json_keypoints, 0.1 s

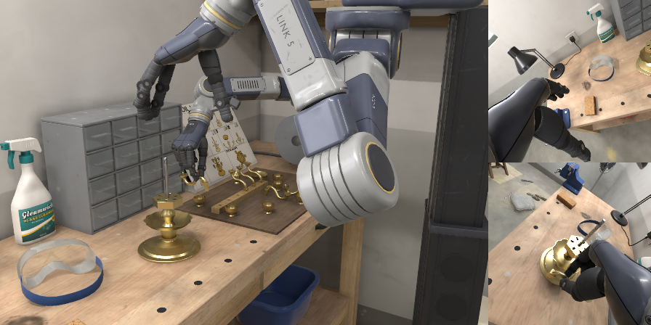R 492 -75 166, -14 3 -99, 26 97 0, 0, tips 17 39 124, 16 57 125, 6 45 62, -10 43 56, -22 42 50. L 322 373 414, 0 0 -100, -100 0 0, 96, tips 15 12 123, 21 -106 124, 4 -106 125, -13 -107 122, -28 -104 102. Base. Camera 47 1016 536, 27 -92 -28, -96 -28 0
{"right": {"points": [508.9, -79.0, 284.7, 489.0, -84.6, 166.1, 494.1, -65.2, 166.0], "thumb": [17.5, 38.5, 124.1], "index": [16.1, 56.8, 125.1], "middle": [6.2, 45.1, 62.1], "ring": [-10.3, 43.4, 55.7], "little": [-21.8, 41.8, 50.4]}, "left": {"points": [322.1, 373.2, 533.6, 263.8, 373.0, 413.8, 379.8, 373.1, 413.5], "thumb": [15.0, 12.0, 123.1], "index": [21.1, -105.7, 124.2], "middle": [4.0, -106.2, 125.3], "ring": [-12.5, -106.9, 121.5], "little": [-28.1, -104.4, 102.2]}, "base": [0.0, 0.0, 0.000]}

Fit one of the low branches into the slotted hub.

{"right": {"points": [541.5, -40.2, 307.7, 528.3, -47.1, 188.2, 533.5, -27.7, 188.2], "thumb": [20.3, 59.1, 115.6], "index": [19.8, 37.5, 116.4], "ring": [-10.4, 43.7, 55.4], "little": [-21.4, 41.8, 50.4]}, "left": {"points": [322.1, 373.7, 533.3, 263.9, 373.5, 413.4, 379.9, 373.4, 413.2]}, "base": [-0.2, -0.1, 0.000]}
